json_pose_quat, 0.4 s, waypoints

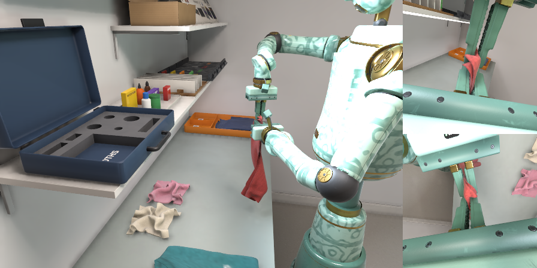R 352 -62 1246, 0 1 -100, 93 37 0, 5. L 356 -70 1216, 37 -93 0, -93 -37 1, 4. Base. Camera 348 1017 1606, 20 -90 -38, -98 -22 0
{"right": {"position": [0.352, -0.062, 1.246], "rotation": [0.002, -0.560, -0.829, -0.002], "gripper": 0.005}, "left": {"position": [0.356, -0.070, 1.216], "rotation": [0.399, 0.588, -0.395, 0.582], "gripper": 0.004}, "base": [0.000, 0.000, 0.000]}

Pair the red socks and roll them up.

{"right": {"position": [0.351, -0.062, 1.246], "rotation": [0.003, -0.559, -0.829, -0.001], "gripper": 0.004}, "left": {"position": [0.357, -0.070, 1.216], "rotation": [0.398, 0.588, -0.395, 0.583], "gripper": 0.000}}
